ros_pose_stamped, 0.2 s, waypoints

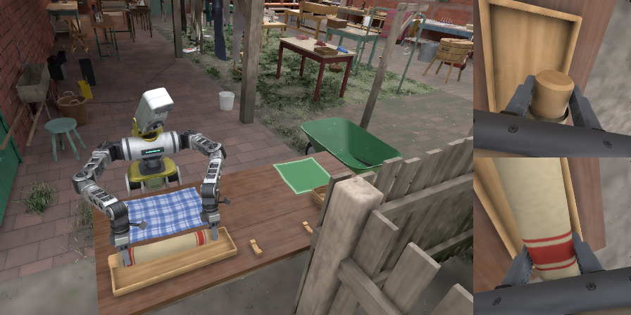R 651 -196 109, 29 0 -96, 96 -2 29, 51. L 657 158 110, 29 -1 -96, 96 -2 29, 47. Base. Camera 1466 -113 1079, -76 34 -55, 38 92 5
right_pose: {position: {x: 0.6513, y: -0.1957, z: 0.1093}, orientation: {x: 0.705, y: 0.694, z: 0.106, w: 0.103}}
right_gripper: {position: 0.0507}
left_pose: {position: {x: 0.6566, y: 0.1577, z: 0.1096}, orientation: {x: 0.705, y: 0.694, z: 0.103, w: 0.105}}
left_gripper: {position: 0.0471}
base: {forward: 0.0000, left: 0.0000, turn_left: 0.000}

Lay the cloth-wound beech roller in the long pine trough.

right_pose: {position: {x: 0.6509, y: -0.1965, z: 0.1113}, orientation: {x: 0.704, y: 0.695, z: 0.102, w: 0.105}}
right_gripper: {position: 0.0408}
left_pose: {position: {x: 0.6562, y: 0.1567, z: 0.1115}, orientation: {x: 0.706, y: 0.692, z: 0.104, w: 0.108}}
left_gripper: {position: 0.0369}
base: {forward: 0.0030, left: 0.0000, turn_left: 0.025}
